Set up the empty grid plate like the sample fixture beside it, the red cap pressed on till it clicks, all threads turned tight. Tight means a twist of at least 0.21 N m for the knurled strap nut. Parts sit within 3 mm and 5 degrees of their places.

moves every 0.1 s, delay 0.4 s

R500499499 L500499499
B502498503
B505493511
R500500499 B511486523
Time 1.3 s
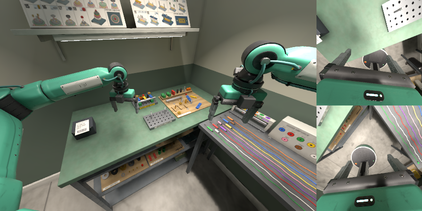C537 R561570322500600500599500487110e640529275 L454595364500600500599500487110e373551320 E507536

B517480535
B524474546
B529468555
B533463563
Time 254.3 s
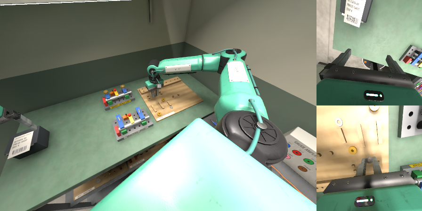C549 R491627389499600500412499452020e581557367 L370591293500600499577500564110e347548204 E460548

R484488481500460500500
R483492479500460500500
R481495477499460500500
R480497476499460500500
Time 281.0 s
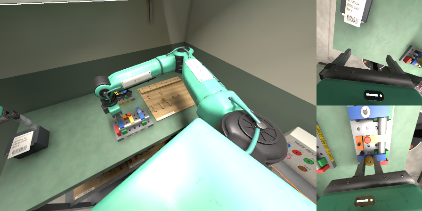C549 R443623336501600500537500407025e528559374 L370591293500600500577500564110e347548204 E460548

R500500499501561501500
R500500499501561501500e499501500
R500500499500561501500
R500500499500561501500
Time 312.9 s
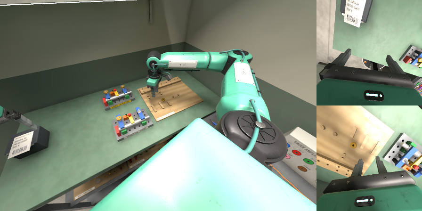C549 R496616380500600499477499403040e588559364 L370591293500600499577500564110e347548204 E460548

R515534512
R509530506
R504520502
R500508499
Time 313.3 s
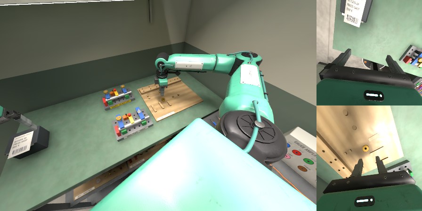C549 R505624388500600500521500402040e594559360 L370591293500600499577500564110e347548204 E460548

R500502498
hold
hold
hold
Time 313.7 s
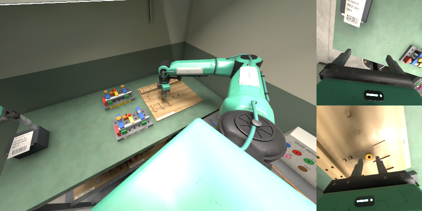C549 R508633390500600500522500402040e595562360 L370591293500600499577500564110e347548204 E460548

hold
R499498498
hold
hold
R500499499
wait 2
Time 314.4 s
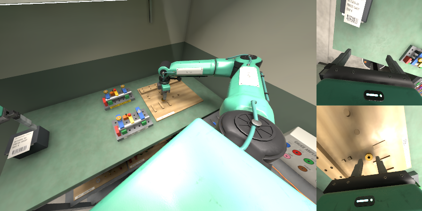C549 R508633389500600500522500402040e595562360 L370591293500600499577500564110e347548204 E460548

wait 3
R500505499
R500511500
R500516500
R500516500
R500513499
R500507499
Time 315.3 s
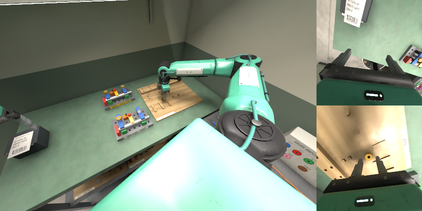C549 R507635389500600500522500402040e594562360 L370591293500600499577500564110e347548204 E460548

R501503499
hold
hold
hold
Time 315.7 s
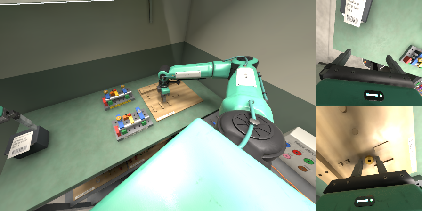C549 R507641390500600500522500402040e593564361 L370591293500600499577500564110e347548204 E460548

hold
R500499498500500500460
hold
R500499499
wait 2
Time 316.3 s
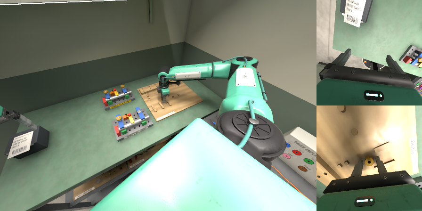C549 R507642390500600500522500402040e594564361 L370591293500600499577500564110e347548204 E460548

hold
R499495498
R498487496
R494481492500496500500
R488480486500490499500
R485482484500480500500
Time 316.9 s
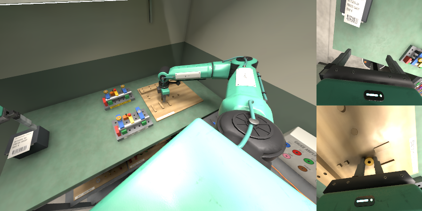C549 R507642390500600500522500402026e593564361 L370591293500600499577500564110e347548204 E460548

R486486485500470500500
R487489485500463500500e489495506
R487489485500461500500
R486488484500460500500
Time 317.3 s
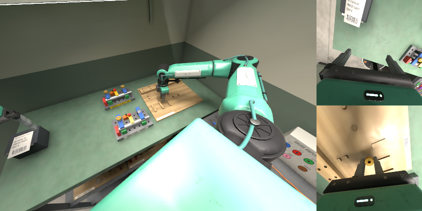C549 R504635386500600500532500405026e592563362 L370591293500600499577500564110e347548204 E460548

R484488482500460500500
R483488481500461500500
R482487481499461500500
R482487480499461500500
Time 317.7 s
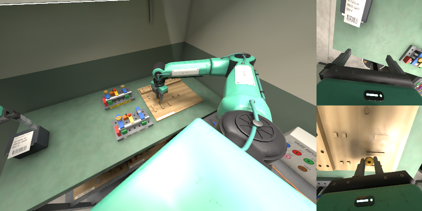C549 R498630380500600500575500434026e589561364 L370591293500600499577500564110e347548204 E460548

R482487479500460500500e481495508
R482488479500460500500e480494508
R481487480500460500500e479496508
R482488480500461500500e479496508
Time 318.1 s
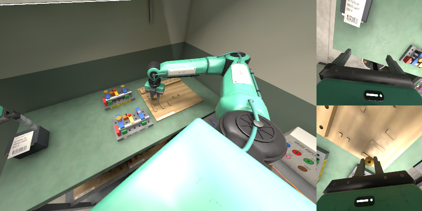C549 R491625373500600500599500486026e583561366 L370591293500600499577500564110e347548204 E460548

R483488481500461500500
R485489482500461500500
R486491483500460500500
R487492485500460500500
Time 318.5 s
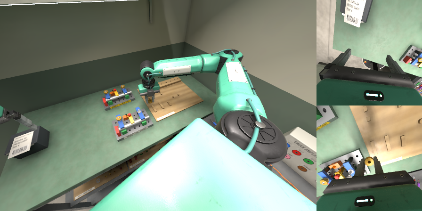C549 R483621364500600500590500543026e575558369 L370591293500600499577500564110e347548204 E460548

R488493486500461500500
R487493486500467500500e482496504
R486495484500476500500e479494504
R487498486500486500500e482499504
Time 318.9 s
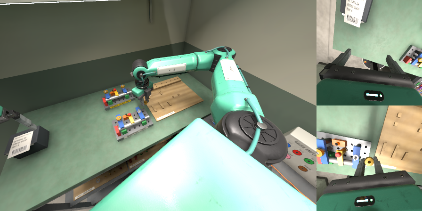C549 R477617358500600500553500585026e568557372 L370590293500600499577500564110e347548204 E460548

R492503489e486503502
R497505494
hold
hold
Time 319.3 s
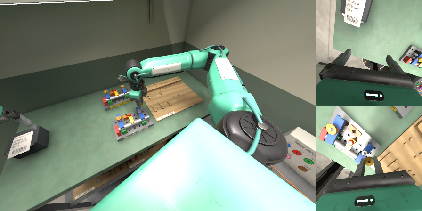C549 R471614352500600500513500599026e561556373 L370591293500600499577500564110e347547204 E460548

R500499500500500500500
hold
hold
R501499499
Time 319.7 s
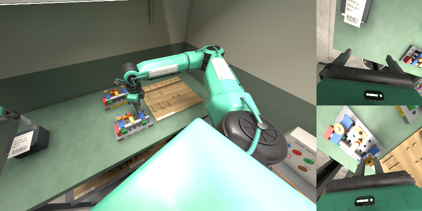C549 R469616350500600500510500599026e559557373 L370591293500600499577500564110e347548204 E460548

hold
R502499499
hold
hold
hold
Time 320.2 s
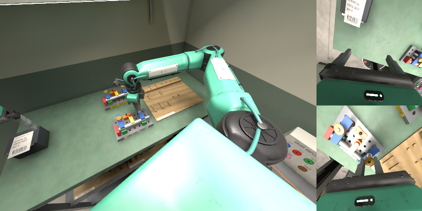C549 R469616350500600500510500599026e559557373 L370591293500600499577500564110e347548204 E460548

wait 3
R501503500
R501506500500499500500
R501507500
R501505500
R501506499
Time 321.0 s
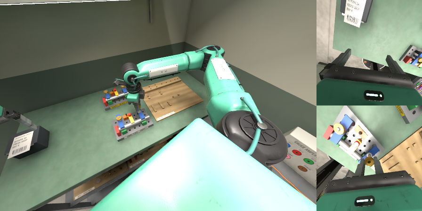C549 R469617350500600500510500599026e559557373 L370591293500600500577500564110e347548204 E460548

R501507499
R501508499
R501508499
R501505499
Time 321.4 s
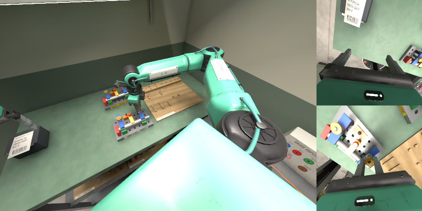C549 R470620350500600500510500600026e560558373 L370591293500600499577500564110e347548204 E460548

hold
hold
R501500499500524500500
R501500499500548500500
